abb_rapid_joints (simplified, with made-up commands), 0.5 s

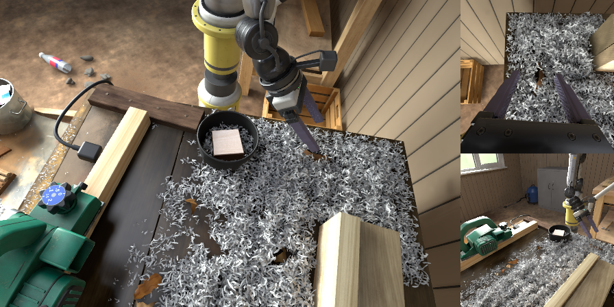R joints -16 6 45 105 -97 -37 -142, 333 246 867, 9 65 -75, 99 -13 0, 65. Camera 680 86 1320, -50 -1 -87, -15 99 8
MoveAbsJ [-16.0,5.6,44.8,105.1,-96.8,-37.4,-141.6], v10, fine, tool0;
g_MoveTo 64.6;

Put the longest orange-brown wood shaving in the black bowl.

MoveAbsJ [-14.5,11.4,54.5,96.8,-87.7,-41.4,-155.5], v150, fine, tool0;
